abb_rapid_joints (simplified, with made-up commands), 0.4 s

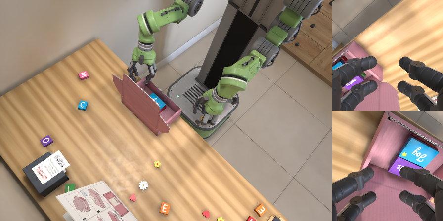R joints -8 -5 67 51 50 -120 -70, 590 -89 156, 26 19 -95, -51 86 3, 32, tips 19 -25 146, 18 24 147, -18 24 146, -18 -24 147. L joints 5 -7 81 46 61 -142 -75, 559 215 210, 18 -9 -98, 61 79 4, 28, tips 18 22 147, 18 -22 146, -18 -22 146, -18 22 146. Torso joints 752. Base. Camera 1057 355 1140, -39 -24 -89, -70 70 13
T_ROB_R: MoveAbsJ [-7.7,-4.5,67.0,51.4,49.8,-119.9,-69.7], v10, fine, tool0;
T_ROB_R: g_MoveTo 32.5;
T_ROB_R: Set_thumb [18.5,-24.7,146.5];
T_ROB_R: Set_index [18.4,23.7,146.7];
T_ROB_R: Set_middle [-18.4,23.9,146.5];
T_ROB_R: Set_ring [-18.4,-24.1,146.6];
T_ROB_L: MoveAbsJ [5.1,-7.2,80.5,46.4,61.5,-141.6,-75.2], v10, fine, tool0;
T_ROB_L: g_MoveTo 27.7;
T_ROB_L: Set_thumb [18.4,21.9,146.5];
T_ROB_L: Set_index [18.4,-21.8,146.3];
T_ROB_L: Set_middle [-18.4,-21.6,146.5];
T_ROB_L: Set_ring [-18.4,21.9,146.1];
Set_torso [751.5];
Set_base [0.0,0.0,0.0];

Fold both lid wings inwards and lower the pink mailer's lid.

T_ROB_R: MoveAbsJ [-1.3,7.6,65.5,40.3,61.9,-132.1,-83.9], v150, fine, tool0;
T_ROB_R: g_MoveTo 15.5;
T_ROB_R: Set_thumb [18.5,-18.4,144.9];
T_ROB_R: Set_index [18.4,16.3,144.4];
T_ROB_R: Set_middle [-18.4,16.0,144.2];
T_ROB_R: Set_ring [-18.4,-16.3,144.3];
T_ROB_L: MoveAbsJ [2.6,6.9,73.0,38.2,64.0,-144.6,-86.9], v150, fine, tool0;
T_ROB_L: g_MoveTo 28.0;
T_ROB_L: Set_thumb [18.4,21.9,146.3];
T_ROB_L: Set_index [18.4,-22.2,146.4];
T_ROB_L: Set_middle [-18.4,-22.0,146.6];
T_ROB_L: Set_ring [-18.4,22.3,146.2];
Set_base [-0.1,0.0,0.0];
